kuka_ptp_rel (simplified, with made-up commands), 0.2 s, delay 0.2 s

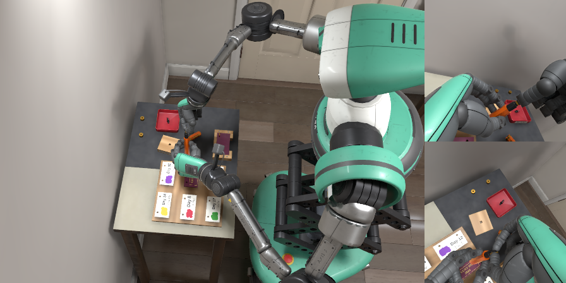R joints 84 31 -75 105 65 -100 135, 497 -28 847, -9 49 -87, 43 -77 -47, 0, tips 17 36 106, 19 53 108, 6 45 63, -10 43 56, -22 41 51. L joints 28 44 -45 121 18 -32 99, 498 1 821, 15 -87 -47, -98 -17 0, 10, tips 15 -31 126, 24 -57 126, 5 -56 126, -10 -43 57, -21 -39 54. Torso joints 180. Base. Camera 381 687 1988, 3 -52 -85, -99 -11 4

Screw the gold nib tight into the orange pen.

R: PTP_REL {A1 1.00, A2 -0.26, A3 -0.85, A4 -0.88, A5 1.58, A6 0.19, A7 1.82}
R: SET_thumb({thumb_x 0.0, thumb_y -1.2, thumb_z 0.6})
L: PTP_REL {A1 0.07, A2 0.05, A3 0.02, A4 0.02, A5 0.10, A6 -0.01, A7 0.00}
L: GRIP(0.0)
